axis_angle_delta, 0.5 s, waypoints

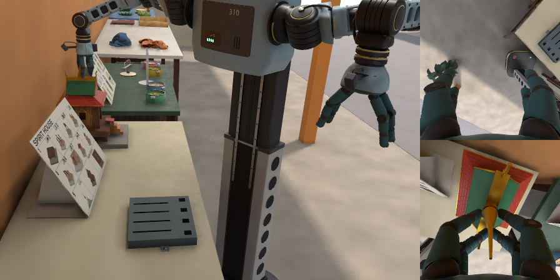R 143 -727 1046, 0 0 -100, -39 -92 0, 21, tips 18 -19 131, 19 19 131, -19 5 127, -19 -7 127. L 303 504 1216, 0 0 -100, 0 -100 0, 112, tips 19 66 131, 19 -66 131, -19 -66 131, -19 66 131. Base. Camera 1070 760 1500, -70 -58 -40, -66 75 6

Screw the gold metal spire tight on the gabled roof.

right position: 0.1 0.1 0.1; rotation: 0.00 0.00 -1.00 6.6; gripper: 0.6; thumb: 0.0 0.3 -0.1; index: 0.0 -0.4 -0.2; middle: 0.0 -0.3 -0.1; ring: 0.0 0.3 -0.1
left position: 0.0 0.0 0.0
base: 0.0 0.0 0.0
